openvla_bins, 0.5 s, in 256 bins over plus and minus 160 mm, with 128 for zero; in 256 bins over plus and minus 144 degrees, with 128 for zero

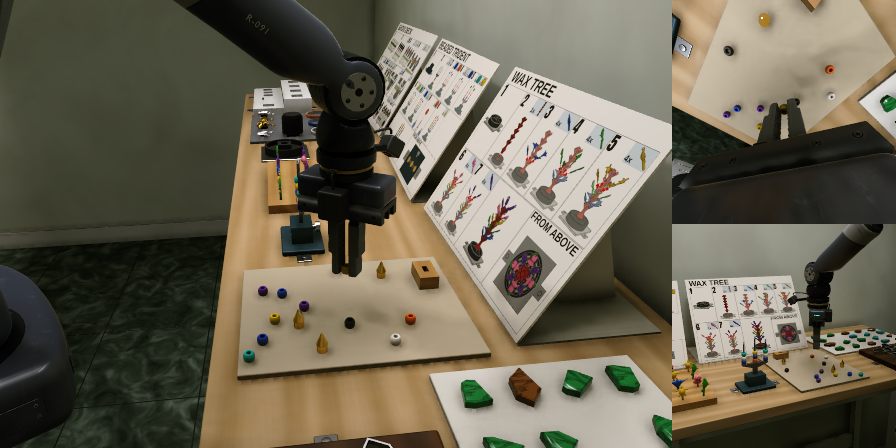R 14 51 682, 1 91 42, 89 18 -42, 12. Base. Camera 420, -1 -90 -43

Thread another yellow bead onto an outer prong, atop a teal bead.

104 58 183 128 128 128 0 128 128 128
